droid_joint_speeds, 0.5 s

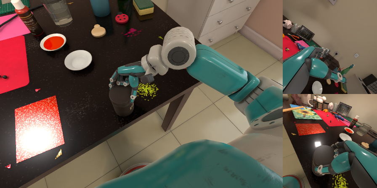R joints 19 48 -17 130 72 -68 27, 287 -78 77, -26 50 -83, 89 47 0, 34, tips 12 0 82, 10 59 83, 4 30 42, -7 28 37, -14 28 34. L joints 31 39 0 144 32 -59 123, 364 118 308, 53 -84 15, -85 -53 5, 63, tips 10 8 81, 14 -69 82, 3 -70 83, -8 -70 80, -19 -69 68. Torso joints 273. Camera 109 -33 386, 43 -24 -87, -49 -87 0

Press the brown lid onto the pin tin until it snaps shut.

[-0.04, -0.02, -0.03, -0.07, -0.03, 0.05, -0.08, 0.69, 0.002, 0.001, -0.002, 0.000, 0.000, 0.000, 0.000, 0.000, 0.000, 0.000, 0.000, 0.000, 0.000, 0.000, 0.000, 0.01, 0.00, -0.01, -0.02, 0.00, 0.01, -0.01, 0.00, 0.000, 0.000, 0.000, 0.000, 0.000, 0.000, 0.000, 0.000, 0.000, 0.000, 0.000, 0.000, 0.000, 0.000, 0.000, -0.001]
